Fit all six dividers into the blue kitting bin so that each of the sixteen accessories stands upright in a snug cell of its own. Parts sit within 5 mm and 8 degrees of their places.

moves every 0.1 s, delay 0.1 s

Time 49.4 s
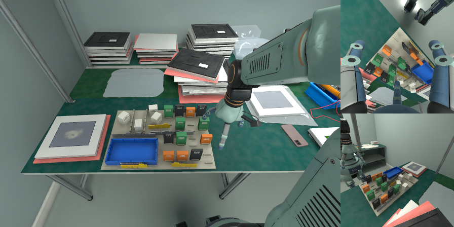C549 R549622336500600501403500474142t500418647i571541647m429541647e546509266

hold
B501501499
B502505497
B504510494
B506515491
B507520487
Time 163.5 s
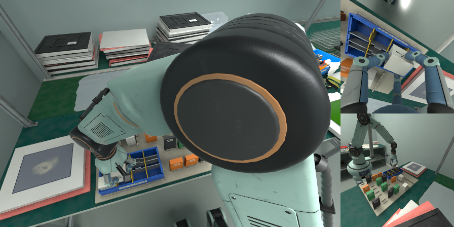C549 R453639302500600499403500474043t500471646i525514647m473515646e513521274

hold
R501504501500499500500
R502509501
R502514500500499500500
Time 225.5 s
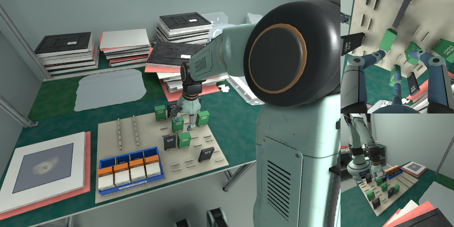C549 R520634358497600498474501597061t500461647i534520646m467519647e537522290

R538497537
R532503531501499499500
R525511525
R517516517501500499500
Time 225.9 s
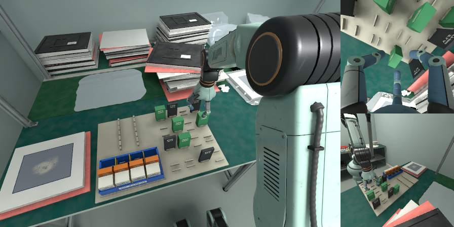C549 R536633374498600499473500596061t500461647i534520646m467519647e542528299

R508517508
R502513502
hold
hold
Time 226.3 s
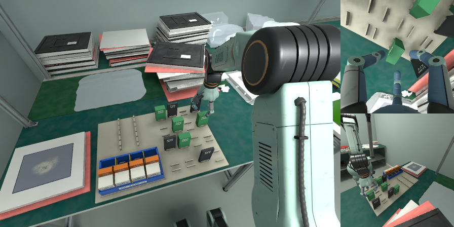C549 R541640379499600500473500596061t500461647i534520646m467519647e544533305

hold
R500504500
R500509500
R500514500
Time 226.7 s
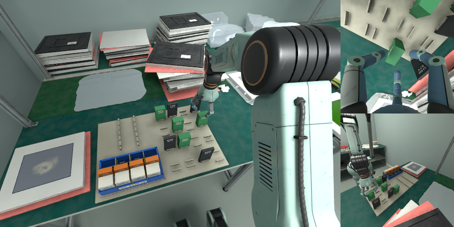C549 R541641379499600500473499596061t500461647i534520646m467519647e544533305

R500516500
R500514500
R500511499
hold
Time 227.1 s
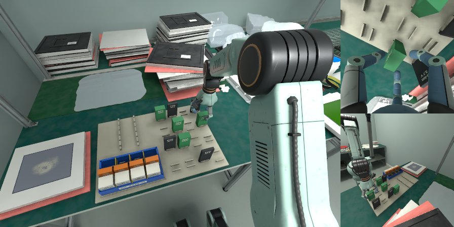C549 R541647379499600500473500596061t500461647i534520646m467519647e544536307

R500501500
hold
hold
Rt500505500i496498500m504497500
hold
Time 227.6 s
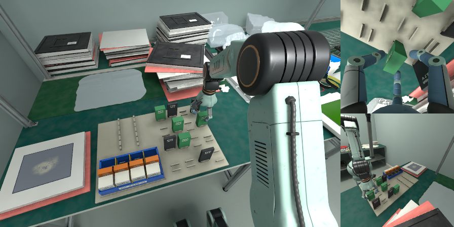C549 R541648379499600500473499596061t500461647i534520646m467519647e544536308

Rt500505500i496498500m504497500
Rt500505500i496497500m504498500
Rt500505500i496497500m504498500
Rt500505500i496498500m504498500
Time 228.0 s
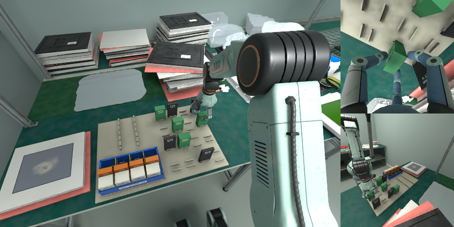C549 R541648379499600500473499596048t500468647i529517646m472516647e544536308

Rt500505500i496498500m504498500
Rt500505500i496498500m504498500
Rt500500499i496497500m501500500
Rt500499500i496497500
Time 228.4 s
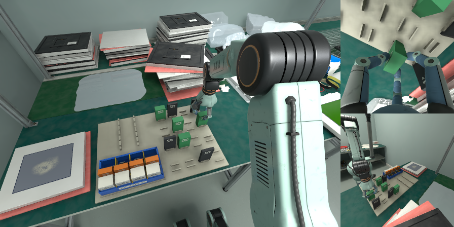C549 R541648379499600500473499596040t500473647i525515647m476515647e544536308

Ri496497500m499500500
Rt500505499i498498499m504497499
Rt500509497i495496497m508494497
Rt500509497i494496497m509494497
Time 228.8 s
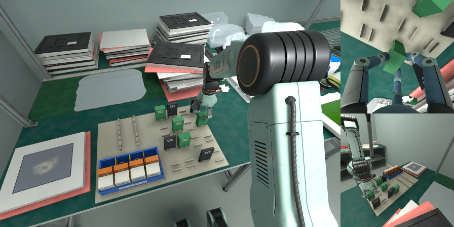C549 R541648379499600500473499596038t500472647i522514647m477514647e544536308

R500497500499500500500t500509497i494495497
R500491501497500499500i495494498m504495498
R500482501497500499500i496494498
R499471500497500499500i497494498
